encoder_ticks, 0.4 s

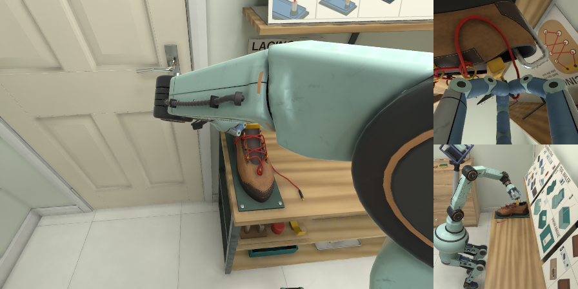R joints -35 10 97 -67 78 91, 520 83 970, 47 -68 -55, 62 -19 76, 0, tips 0 -3 130, 7 7 134, -10 1 135. Torso joints 60. Base. Head -5 46. Camera 91 203 1305, 70 -6 -72, -8 -100 0
1649,2158,3148,1287,2937,3089,0,0,-3,130,7,7,134,-10,1,135,60,0,0,2048,1994,2569

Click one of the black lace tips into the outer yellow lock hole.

1648,2120,3144,1310,2924,3030,1,0,5,125,-9,-5,120,10,-5,119,60,0,0,2048,1993,2569
